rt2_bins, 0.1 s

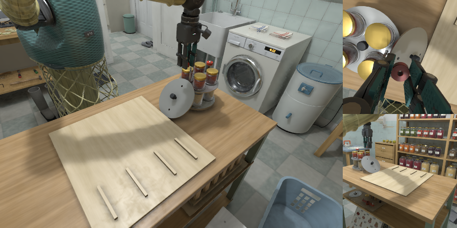R 826 0 238, 0 0 -100, -25 -97 0, 27. Base. Camera 1171 -624 565, -41 64 -65, 82 57 3

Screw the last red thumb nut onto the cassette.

0 132 135 131 128 128 137 207 128 128 128
